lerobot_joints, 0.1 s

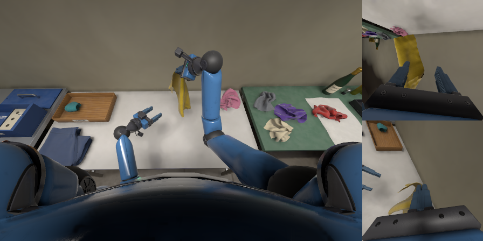R joints -16 34 119 20 -103 125, 609 11 464, 60 51 -61, 79 -28 55, 2. L joints 17 -12 119 63 -64 -63, 508 158 249, 75 -61 -27, 63 77 1, 66. Torso joints 752. Base. Head 0 60. Camera 97 0 861, 50 0 -87, 0 -100 0
{"right_j1.pos": -15.8, "right_j2.pos": 33.9, "right_j3.pos": 119.0, "right_j4.pos": 19.7, "right_j5.pos": -102.6, "right_j6.pos": 125.1, "right_grip.pos": 2, "left_j1.pos": 16.7, "left_j2.pos": -12.4, "left_j3.pos": 119.0, "left_j4.pos": 62.9, "left_j5.pos": -63.8, "left_j6.pos": -62.7, "left_grip.pos": 70, "t1.pos": 751.9, "forward.pos": 0.0, "left.pos": 0.0, "turn_left.pos": 0.0, "pan.pos": 0.0, "tilt.pos": 60.0}

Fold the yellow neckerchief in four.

{"right_j1.pos": -18.1, "right_j2.pos": 33.4, "right_j3.pos": 118.7, "right_j4.pos": 15.1, "right_j5.pos": -101.1, "right_j6.pos": 127.5, "right_grip.pos": 1, "left_j1.pos": 14.8, "left_j2.pos": -13.1, "left_j3.pos": 121.4, "left_j4.pos": 59.4, "left_j5.pos": -60.6, "left_j6.pos": -58.5, "left_grip.pos": 67, "t1.pos": 751.9, "forward.pos": -0.2, "left.pos": 0.0, "turn_left.pos": 0.0, "pan.pos": 0.0, "tilt.pos": 60.0}
